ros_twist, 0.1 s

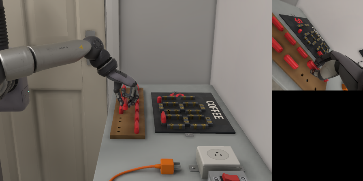R 494 -213 53, 0 0 -100, 100 -4 0, 9, tips 13 28 104, 19 50 105, 5 50 105, -9 34 50. Base. Camera 490 -1173 426, 3 94 -33, 100 -4 0

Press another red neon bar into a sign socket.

twist: {linear: {x: 0.174, y: 0.130, z: 0.011}, angular: {x: -0.02, y: -0.01, z: 0.07}}
gripper: {position: 0.000}
thumb: {thumb_x: 0.000, thumb_y: 0.000, thumb_z: 0.000}
index: {index_x: 0.000, index_y: 0.000, index_z: 0.000}
middle: {middle_x: 0.000, middle_y: 0.000, middle_z: 0.000}
ring: {ring_x: 0.000, ring_y: 0.000, ring_z: 0.000}
cmd_vel: {linear: {x: 0.000, y: 0.000}, angular: {z: 0.00}}
